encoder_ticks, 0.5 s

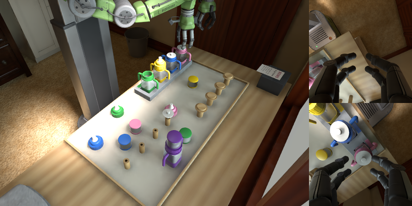R joints -58 28 26 52 130 134 47, 368 263 154, 0 0 -100, -78 63 0, 54, tips 19 -36 147, 18 35 147, -18 33 147, -18 -32 147. L joints 48 -23 80 47 132 131 -35, 352 497 147, 0 0 -100, 49 87 0, 22, tips 18 20 146, 18 -18 146, -18 -19 146, -18 19 146. Torso joints 731. Base. Camera 883 -626 760, -43 54 -72, 78 62 0
1387,2362,2344,2644,3528,3573,2586,54,19,-36,147,18,35,147,-18,33,147,-18,-32,147,2589,1791,2954,2584,3550,3542,1655,22,18,20,146,18,-18,146,-18,-19,146,-18,19,146,731,0,0,2048

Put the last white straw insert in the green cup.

1473,2075,2650,2730,3349,3807,2263,61,19,-39,147,18,39,147,-18,39,147,-18,-39,147,2407,1675,2969,2707,3526,3579,1812,26,18,21,147,18,-21,147,-18,-21,146,-18,21,146,731,0,0,2048
